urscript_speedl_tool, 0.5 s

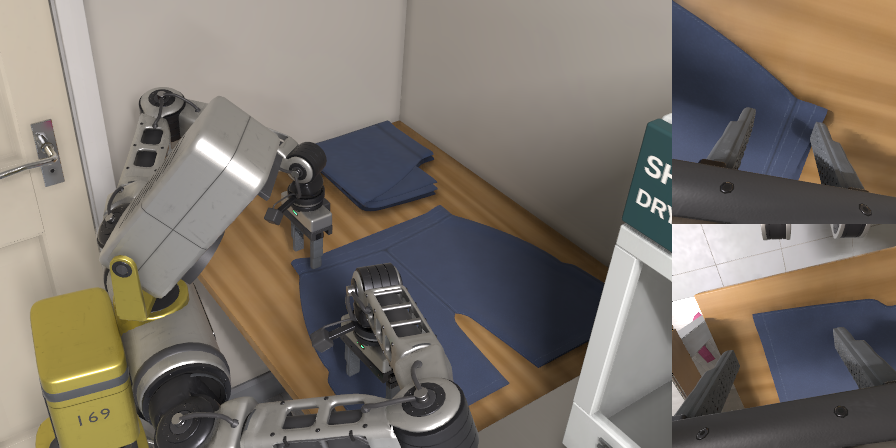R 68 972 883, 0 100 0, -56 0 83, 92. L -44 1010 1267, 0 100 0, -55 0 84, 55. Base. Camera 1900, 1 60 80, 100 -1 0

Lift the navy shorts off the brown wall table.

speedl(in_tool([0.001, 0.000, 0.079, 0.00, 0.00, 0.01]), a=5) # right
rq_move(128) # right
speedl(in_tool([-0.002, -0.001, 0.044, 0.00, 0.00, 0.00]), a=5) # left
rq_move(128) # left
set_base([0.000, 0.000, 0.000])
